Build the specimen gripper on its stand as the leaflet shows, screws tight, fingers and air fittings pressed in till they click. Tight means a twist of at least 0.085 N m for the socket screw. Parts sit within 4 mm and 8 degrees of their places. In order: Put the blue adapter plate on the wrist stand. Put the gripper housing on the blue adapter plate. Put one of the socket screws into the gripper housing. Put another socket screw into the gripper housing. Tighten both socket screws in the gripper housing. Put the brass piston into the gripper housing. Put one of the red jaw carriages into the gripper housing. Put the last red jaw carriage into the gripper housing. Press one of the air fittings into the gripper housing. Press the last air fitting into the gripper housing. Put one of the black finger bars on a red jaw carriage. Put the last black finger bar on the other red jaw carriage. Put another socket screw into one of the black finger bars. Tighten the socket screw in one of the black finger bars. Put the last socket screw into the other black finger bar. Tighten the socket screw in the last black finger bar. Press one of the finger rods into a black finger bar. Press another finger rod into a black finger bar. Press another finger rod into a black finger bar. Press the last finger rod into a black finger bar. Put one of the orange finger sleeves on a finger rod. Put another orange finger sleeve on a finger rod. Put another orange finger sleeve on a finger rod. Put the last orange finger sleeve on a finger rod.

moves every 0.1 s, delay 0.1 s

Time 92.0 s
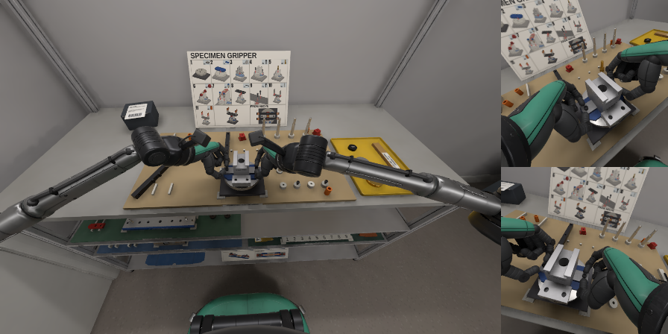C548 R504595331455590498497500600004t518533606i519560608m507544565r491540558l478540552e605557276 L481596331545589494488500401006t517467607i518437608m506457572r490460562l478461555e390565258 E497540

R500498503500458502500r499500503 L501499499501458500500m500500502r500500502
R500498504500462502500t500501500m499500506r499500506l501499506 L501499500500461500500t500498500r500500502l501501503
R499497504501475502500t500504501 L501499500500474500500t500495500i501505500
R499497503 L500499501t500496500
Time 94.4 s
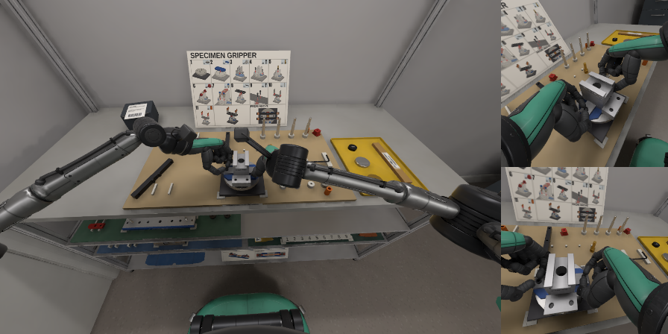C548 R505594332458589518539500592000t518536607i519558607m506543565r490540558l478539553e597565279 L482595331539589477448501415000t517465606i518442608m507457570r490459562l478460556e392564262 E497540

R500500499t500497500 Lt500501500
Rm500500503r500500502l501500502
Rm500500505l501499502 Li499499500
R499500499t499500500i499501500m500500506r500501504l501500505
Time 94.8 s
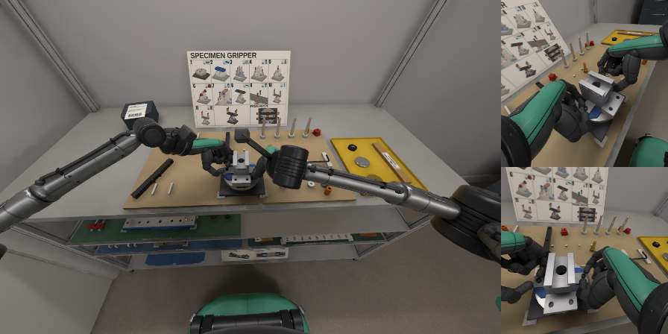C548 R505594332458589519539499592004t518533607i519560607m506543567r490540559l479539554e597565279 L482595331539589476448500415003t517467606i518441607m507457570r490459562l478460556e392564262 E497540

Rm500500505r500500504
Rm500500502r500500504 Li500499500m500500501r500500501l500500501
R500499500m500500502r500499503l500500502 Lm500500502r500500502l500500502
Rm500501502r500500502 Ll500501502
R500499500500498500500r500500502e503495501 L500500499500498500500m500500502r500500502l500500502
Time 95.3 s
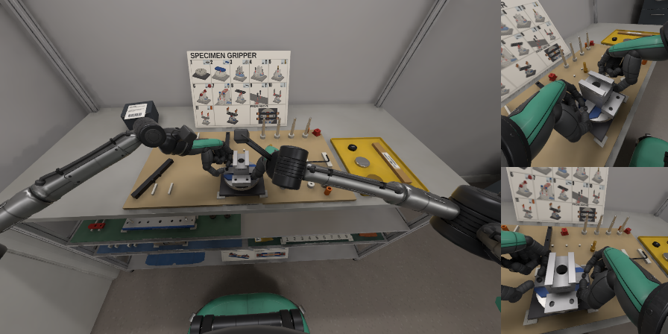C548 R504594331458589518539499592004t517533607i518561608m506543573r490540564l479539558e597565279 L482595331539589476448500415004t517466606i518439608m507457571r490460563l478460557e392564262 E497540

R500500501500483500500e517487493 L500500498500483500500m500500502r500500502
R501500502500466500500 L500501497500466501500l501500501e496510485
R502499502499457500500 L501500497500457500500
R501498502499455501500 L502499497500455500500
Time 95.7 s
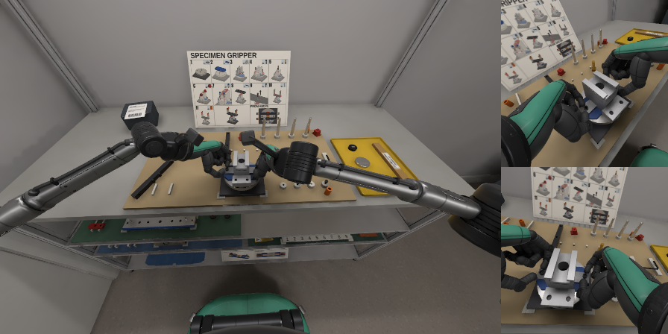C548 R504595331456589507515500599004t517533607i518561608m506544574r490540566l479539559e603561276 L482596331543589486470499405004t517466606i518439608m507457573r490460566l478460559e391565258 E497540

R500498503500456501500e511479499 L501498498501457500500
R500498504500459501500i500499500 L501499499501459500500
R500497504500467502500t500504500i500499500 L501499499501466500500t500496500i500504500m500500501
R499497503500482502500i500500501 L500499500500481500500i500505500
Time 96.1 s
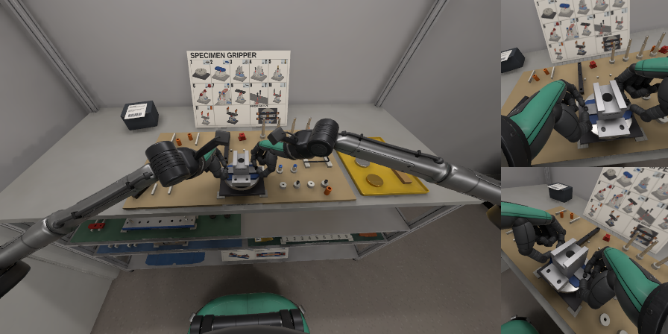C548 R504594331461589479453501588004t517533607i518561608m506544574r490540566l479539559e608553276 L482595331543589515533500406004t517467606i518439608m507457573r490460566l479461559e397574259 E497540

R499499502t500504500i500501500 L500500501
L499500501500500501500t500498501i500505500
Rt501501498i501495498r500500499 Lt500503500i500505500
Rt501509493i502488494m500500497r500500497l500500498 Li500502500
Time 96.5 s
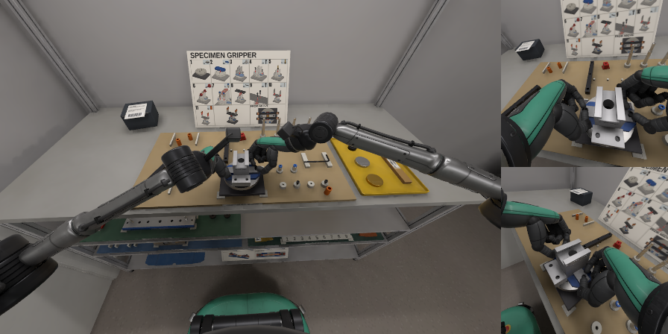C548 R504593332463589473440500580001t517536607i518562608m506544574r490540566l479539559e606553277 L482595332540589522548500412000t517463606i519444608m507457574r490460566l479461559e402577261 E497540

Rt503517487i504481488 Lt501494496i501506495m500499499r500500499l500500499
Rt503521485i504482488m500500497r500500497l501500497 Lt501488494i502510493m500500497r500500497l500500498
R500500500500507500500m500500497r500500497 L500500500500507500500t502490495i502509494m500500497l500500497
R500500499500521500500t502523484i504481487m500500497r500500497l501501498e505506491 L500500501500522500500t502489495i502511494m500500497r500500497
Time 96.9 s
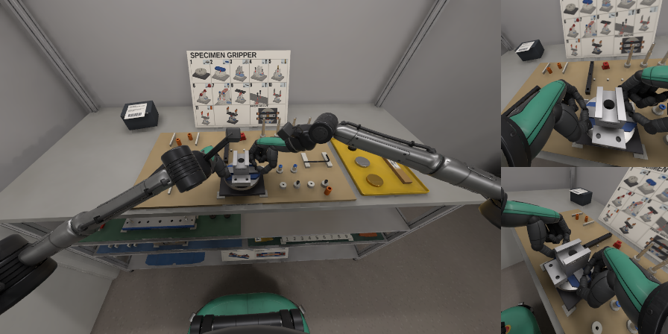C548 R504594332463589473440500580000t519537606i519556606m506544571r490540563l479539557e606553277 L482595332539589522548500412000t517464606i519445608m507456573r490460565l479461558e402577261 E497540

R501501498500534499500m500500497r500500497l500500498e503518488 L501501502499535500500t502489495i500511493m500500497r500500497l500499498
R501501497500542499500m500500497r500500497l500500498 L501502502499542500500t502488494i501512492m500500497l500499498
R500501497500546500500 L501502502500545500500t502487493i503513492r500499498
R500501497501547500500i504480486m500500497r500501498l500501498 L501502502500546500500
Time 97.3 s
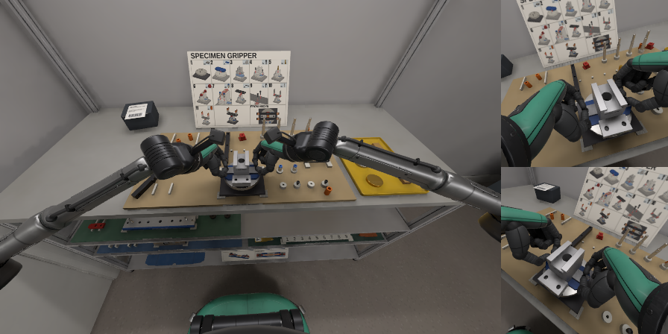C548 R505594332456589490480500598000t518537606i519557607m506544567r491540560l479539554e607558274 L482595332545589501504499400000t517464606i519445608m507457569r490460561l479460555e393570258 E497540

R500500498501544500500 L502501501500543500500t502487493i502514491m500499499l500500499
R500500499501529500500m500500497r499501498l500501498 L501501500501527499500t502486492r499499499
R500500499t502518488i503484490 L501501499500511499500t502489494i502512493r500500499
R500500499500503500500t501507496i501494497m500500501r500500501l500500501 L500501497t500496498i500504498m500501500
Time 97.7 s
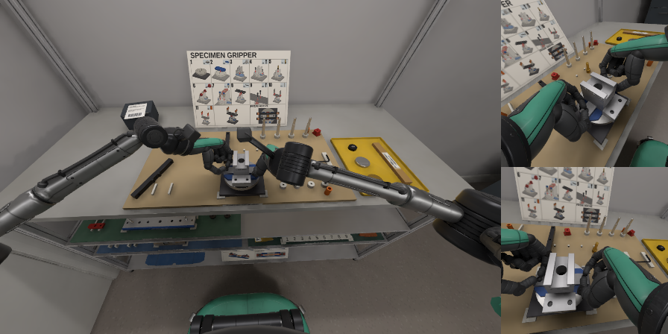C548 R505594332458589517537500593000t518537607i519556607m506544564r490541557l479540552e597567278 L482595332539589477450500413000t517463606i519445608m507456567r490459560l478460554e393565262 E497540

R500500498t500499500i500501500 L500501496t500501500i499500500m500501501r500500501l500500501
Lt500502500i498499499r500500501
Rt500498500i500503500 Lt500504500i499498499
Rt500497500i500503500 L499502498500501500500t500504500
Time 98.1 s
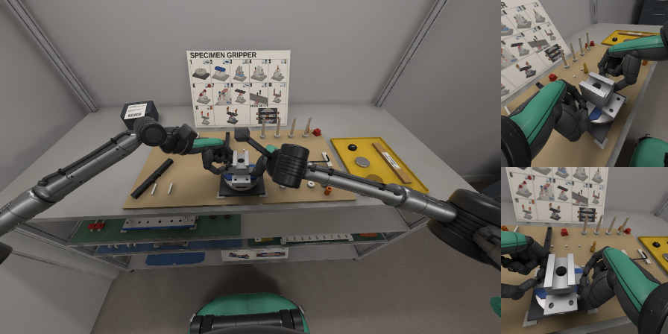C548 R504594332458589518539500592000t518537607i519557607m506544565r490541558l478540553e596567278 L482595331539589476448500415000t517464606i518443608m507457568r490459560l478460555e393565262 E497540

R499500499500498500500t500497500i500503500 L499501499500498500500i500498500
R500500501500482500500t500497500m500500503r500500502l500500501 L499501498500481501500t500501500
R501500502500464500500i499501500m500500506r500499504l500500503 L500501497500464501500
R502499502500455500500r500499504 L501500496500456500500
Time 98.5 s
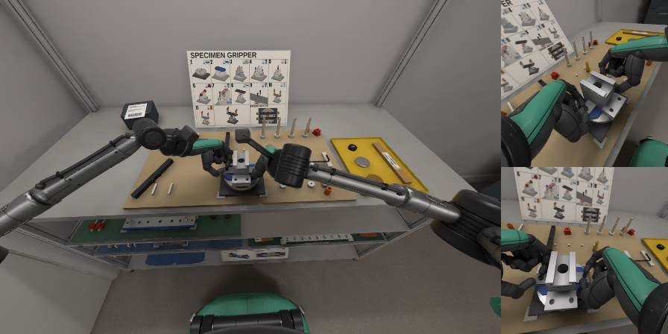C548 R504594331457589513529500596004t518533607i519561607m506544566r491541559l478540553e599566277 L482596331541589481457500410004t517467606i518441608m507457568r490459560l478460555e392565260 E497540

R501499502500453501500t499500500m500500505r500500504l500500503e521475493 L502499496500454500500
R500498503500455502500m500500502r500500502 L501498498501455500500
R500498504500458502500i500500501m500500503r499500503l501499503e500484508 L501499499501457500500t501500501m500500503r500501502l501501502
R500497505500470502500t500505500e495491509 L501499499501468500500t501496501m499500506r500501506l501501505
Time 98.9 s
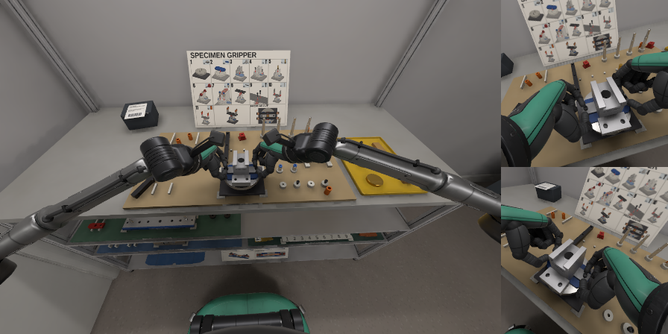C548 R504594331458589483464500593005t518533607i518562607m506544572r491540564l478540557e608557274 L482595331544589509521500402004t517467606i518440608m507457568r490459560l478460555e394571259 E497540

R499497504501486501500i500501500 L501498501501485500500
R499499501 L500500501t500496500
Rt500497499i500499499
Rt501504497i501492497m500500499r500501499l500500499 Lt500499498i500504498r500500499
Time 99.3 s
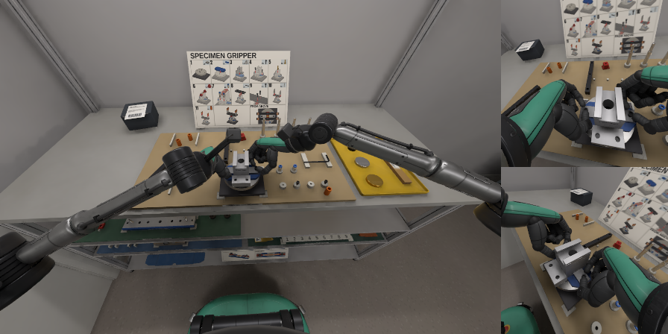C548 R504594332463589473440499580001t517536607i518562608m506544574r490540566l479539559e606555277 L482596332540589522548500412000t518464607i518440608m506457574r490460566l479461560e401576262 E497540

Rt502513492i503485492m500500497r500500497l500500497 L499500501500501500500t500499498m500500499r500500498l500500498
R500500500499501500500t503521487i505480487 Lt500498498i500504498m500500498
R499500500t503521486i504482488m500500497r500500497 Li500503499r500500498l500500498
R500501499500511500500t503522485i504481487m500500497r500500497l501501498e503506494 L500500501500511500500t500497499m500499498
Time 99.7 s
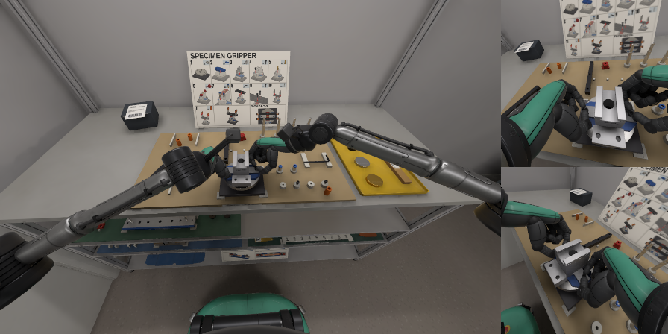C548 R504594332463589473440500580000t518537605i519557606m507544572r490540563l479539557e606555277 L482596332540589522547500412000t518464606i519443606m506457573r490460565l479461558e401576262 E497540

R501502498500528499500m500500497l501501498e504518487 L500501502499529500500t500496498i500503499l500500499
R501502498500540499500m500500497r500500497l501501498 L499501502499541501500r500499499
R500502498500545500500i504480486m500500497r500501497l500500498 L499501503500545500500t501495498i501505498m500500499
R500502498500547500500 L500500503500546499500t501495498i501506497r500500499l500500499
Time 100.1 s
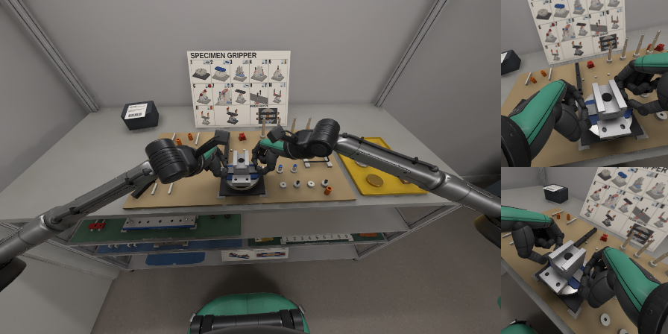C548 R504593332457589487471500596000t518538606i519557607m507544568r490540560l479540554e607560273 L482596332544590506513500401000t517463605i519444607m506456571r490460563l479461557e394570259 E497540

R500502498500548500500m500500497r500501498l500500498 L501500503500547499500t501494498
R500501498501538500500 L501499502500537499500i502508496m500500499r500500499
R500501499501519500500 L501499501501518499500t501493497
Rt502512493i502489493 L501499499501505499500t501497499i501504498
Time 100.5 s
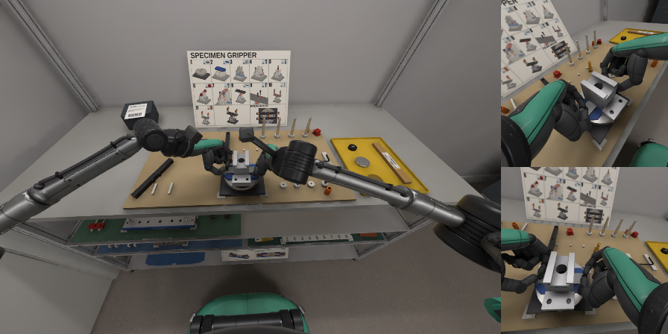C548 R505593332457589516534500594000t518538606i519557607m507544564r490541558l478541552e597569276 L482595332539589478452499412000t518462605i519443607m506456570r490459562l478461556e392564262 E497540

R500501499t501500500i500499500m500500501r500500501l500500501 L500500498t500500499i499500500m500500501
R499501498499501500500t500499500i500501500 L500500497t500501500i499499500r500500501
Rt499498500i499502500 Lt500503500i499498500
Rt500497500i500503500 L500501499499501500500i500498499
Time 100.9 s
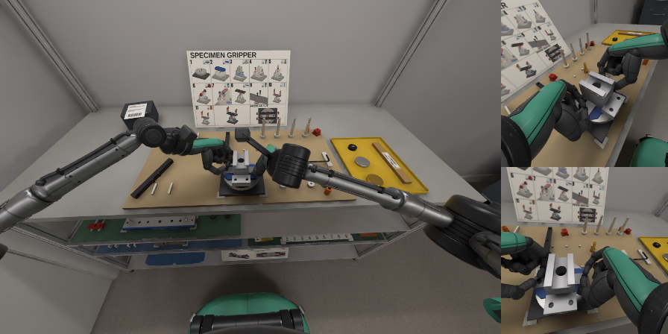C548 R504594332458589518539500592000t518538606i519557607m507544565r490541558l478541553e595570277 L482595331539589477448501415000t517462605i519442608m506456570r491459562l478461556e392564262 E497540

Rt500497500
R501500500500491500500i500502500 L500500499500490500500
R501500502500473500500 L500500497500472501500e494506486
R501500502500459500500t500499500m500500502r500500501l500500501 L500500496500459501500t500501500i499499500m500500501r500500501l500500501e499515485
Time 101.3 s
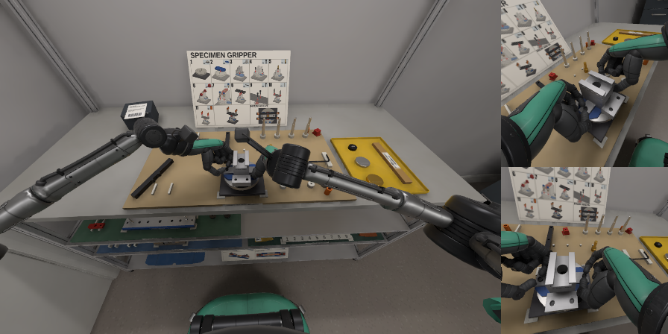C548 R504594331457589516535500594002t518534606i519560607m507544565r490541558l478541553e597569276 L482595331540589478452500412002t517465605i519440607m506456570r491459563l478461556e392564261 E497540

R501499502500453500500m500500504r500500502l501499502 L501499497501454500500e508520491
R501499503500453501500i499500500m500500505l501499503 L501499498501454499500
R501498504500455502500i499499500r500500502 L501498499501455499500i500501500
R500497504500462502500t500504500i499500500m500500505r500499506l500499505 L500499499500461500500t500497501i500503501m500500503r500501503l501500503
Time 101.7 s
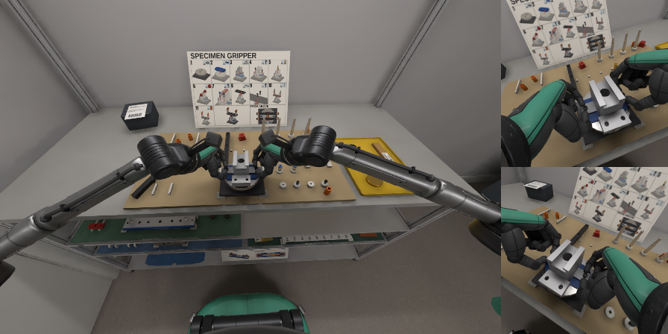C548 R504595331458589486471501596004t518534606i519561607m507544569r490541560l479540555e607560273 L482596331545589506514500401003t517466605i518439607m506456571r491459563l478461557e394572257 E497540

R499497504501478502500 L500499500500477501500t500496501i500504501
R499498502i500501500l500500503 L500500501i500504501
R499499500t499500500 L499500501i501505500
Rt500501498i501496498r500501499l500500499 L499500501500501500500t501503500i501505500
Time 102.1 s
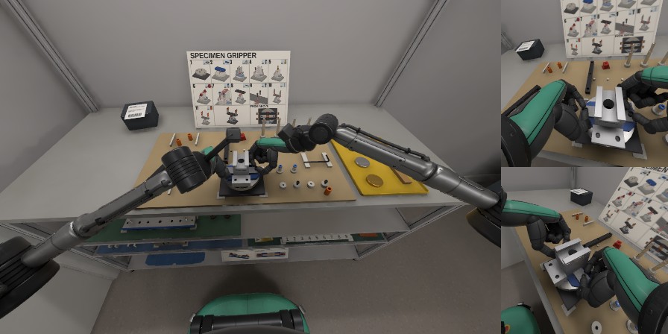C548 R504594332463589473440499580001t518536606i518562608m507544574r490540566l479539560e605559275 L482596331540589522548500412000t517464606i518443608m506457574r491460566l479461560e402578261 E497540

Rt501509494i502488494m500500498r500500498l500500498 Lt500501499i500502499
R500500501499501500500t503517488i504482489m500500497r500500497l501500497 Lt501497497i501503497m500500499r499499499l500500499
Rt502518489i503485491m500500497r500500497 Lt500495498i500504497m500500498r499499498l500500498
R500500500500506500500t502520488i503484491m500500497r500500497l501501497 L500500500500506500500r500500497
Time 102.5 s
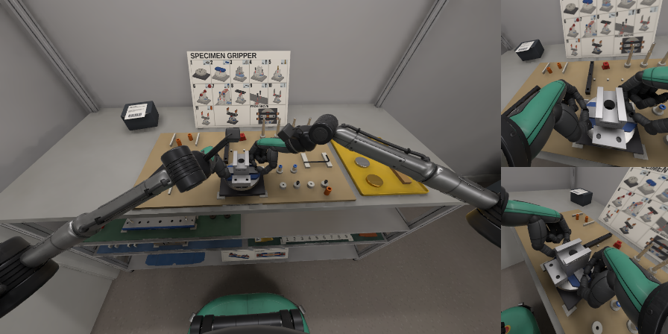C548 R504594332463589473440500580000t518537605i519557605m507544572r490540564l479539558e605559275 L482596332540589522547500412000t517465606i519446608m506456574r490460566l479461560e402578261 E497540

R501500499500521499500t503521487i504483490m500500497r500500497e504508491 L500501501500522500500i501505498m500500497r500500497l500500498e480486493
R501501498500536499500t503522485i504482488m500500497r500500497l500500498 L501501502500536501500t501494498l500500498
R501502497500544499500t503523484i504480487m500500497r500500497l500500498 L501501502499544501500t501494497i501506497m500500498r500499498l500499498
R501502497500546500500 L501501502499546500500i501507496m500500498r500499498
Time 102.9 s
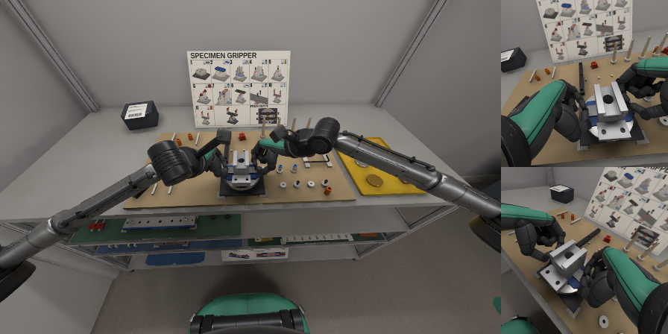C548 R504594332458589484465500594000t518537606i519557607m507544568r490540560l479540555e607561273 L482595332544590509520500402000t517464606i519445608m506456570r490460563l479461557e396573258 E497540

R500502498500547500500t503524482i505479485m500500497r500501498l500501498 L501501502500547499500t501494497i501508496
R500502498501544500500 L501501502501542499500t501493497i502509496
R500502498501527500500 L501500500501526499500t501492496i502509495
R501501499500510500500t502518488i503485490m500501499 Lt500494497i501507496
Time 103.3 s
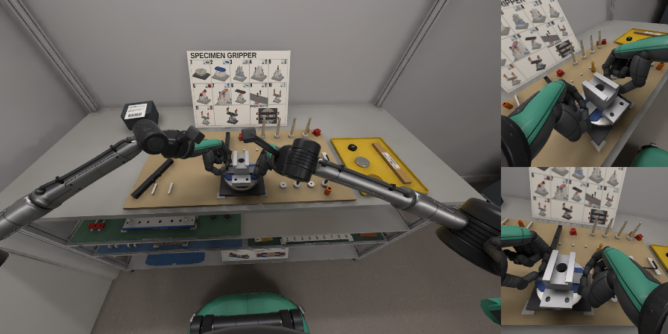C548 R504594332456589514531500595000t518537607i519556607m507544565r491541558l479540552e598570275 L482595332540589480456500410000t518464606i519445608m506456569r490459561l478460556e392566261 E497540

R501502499t501506497i501495497m500500501 Lt500499499i499502498
R500502498t500499500i500501500 L500500497t500501500i499500500
Rt500498500 L499501497500501500500t501502500i500499500
Rt500497500i500502500 Lt500503501i500498500
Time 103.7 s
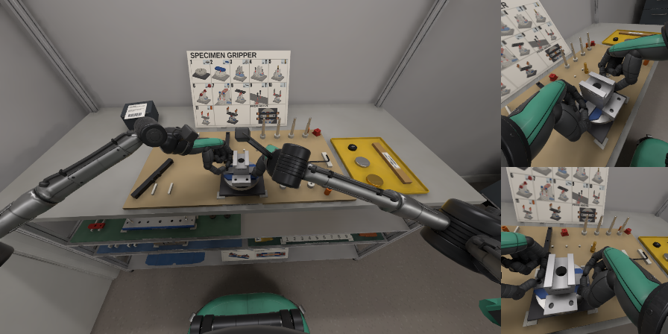C548 R504594332458589518539499592000t518537607i519557607m507544565r491541558l479541552e595572276 L482595332539589477448501414000t517463606i518444608m506456568r490459561l478460556e393566262 E497540

Rt500497500i500503500 Lt500504500i500498499
Rt500497500 Lt500502500i500498500
Ri500502500
R500499500m500500503r500500502l500499502
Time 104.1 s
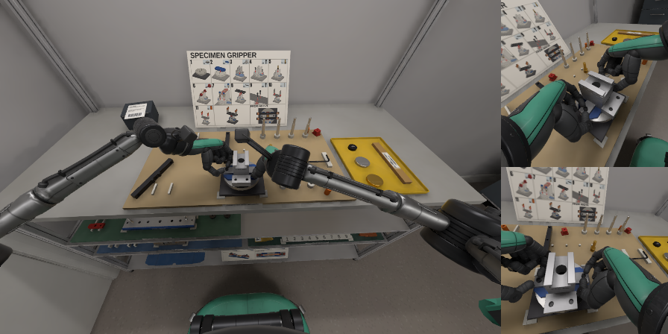C548 R504594332458589518539500592003t518534607i519560607m507544565r491541558l479541552e595572276 L482595331539589477448500415003t517467606i518441608m506456568r490459561l478460556e393566261 E497540

R499499500500501500500i499500500m500500506r500498503 L500500499i499499500
Rm499500506r500499506l500499505
R500499500500496500500m499500505 L500500499499496500500
R501499501500479500500m500500502l501499503 L500500499499480500500
